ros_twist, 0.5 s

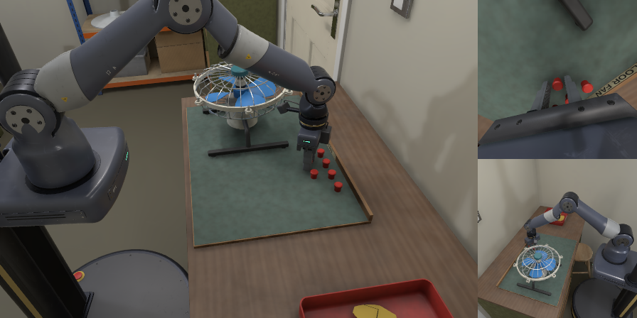R 646 91 847, 1 0 -100, 39 92 0, 31. Base. Camera 474 -633 1465, -1 77 -64, 100 -2 -4

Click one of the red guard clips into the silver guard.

twist: {linear: {x: 0.000, y: 0.000, z: 0.016}, angular: {x: 0.00, y: 0.00, z: 0.00}}
gripper: {position: 0.000}
cmd_vel: {linear: {x: 0.000, y: 0.000}, angular: {z: 0.000}}
